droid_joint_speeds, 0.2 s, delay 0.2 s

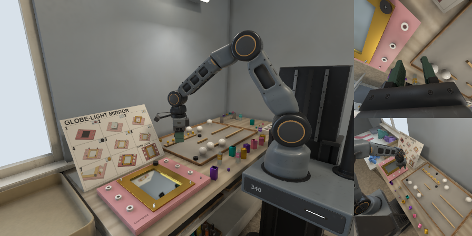R joints 72 23 107 0 50 -31, 196 -414 138, 0 0 -100, -65 -76 0, 40. Torso joints 499. Base. Camera 766 179 450, -66 -70 -25, -72 69 -3

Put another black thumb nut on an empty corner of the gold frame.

[0.18, -0.04, 0.24, -0.02, -0.20, -1.36, 0.58, 0.000, 0.000, 0.000, 0.00]
